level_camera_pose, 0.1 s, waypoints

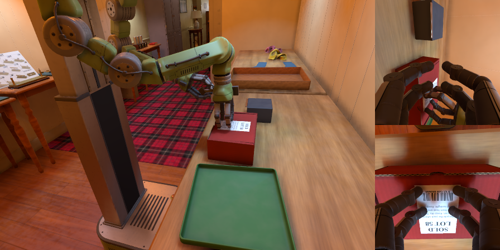R 116 366 693, 7 100 -2, 32 0 95, 46, tips 19 -30 148, 18 32 147, -18 26 146, -18 -26 147. L 77 306 876, 88 38 -30, 36 -93 -12, 11, tips 18 14 147, 18 -13 146, -18 -14 147, -18 14 146. Base. Camera 466, -4 47 88, 100 8 0
R529591423507600498532500595046t500500500i500500500m500500500r500500500 L519577469588538470536407488011t500500500i500500500m500500500r500500500 B500500500

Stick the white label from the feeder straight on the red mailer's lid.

R529581421506600498533500595037t500504499i500495499 L519577469588538471536407488011t500501500r500501500 B500499500
